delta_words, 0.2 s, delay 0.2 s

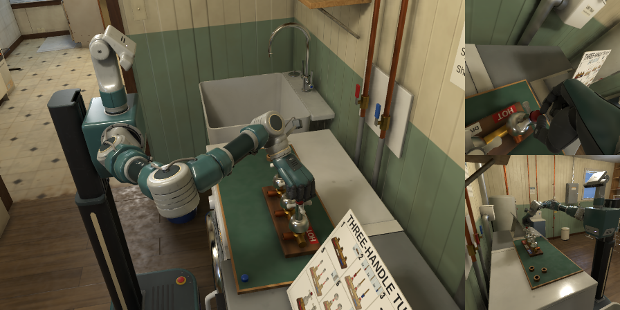R 138 719 851, -1 100 0, 67 0 -75, 0, tips 18 36 106, 19 53 108, 6 43 74, -10 40 66, -21 39 59. Base. Camera 903, -4 55 83, 100 6 0

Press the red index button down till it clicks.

R down 11 away 1t500506500i500498500m500500500r500500500l500500500 B500500500
